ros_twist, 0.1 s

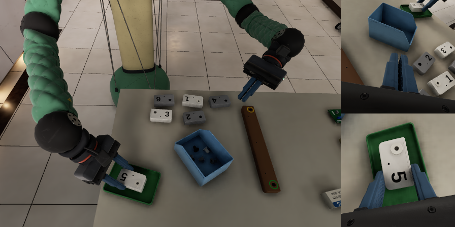R 1090 -25 33, 25 53 -81, 90 -43 0, 41. L 923 340 130, 54 -70 -47, -79 -61 0, 3. Camera 1284 54 569, -59 11 -80, 13 99 4

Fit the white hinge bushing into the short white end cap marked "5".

right_twist: {linear: {x: 0.002, y: 0.001, z: -0.036}, angular: {x: 0.00, y: 0.00, z: 0.00}}
right_gripper: {position: 0.031}
left_twist: {linear: {x: 0.000, y: 0.000, z: 0.000}, angular: {x: 0.00, y: 0.00, z: 0.00}}
left_gripper: {position: 0.007}
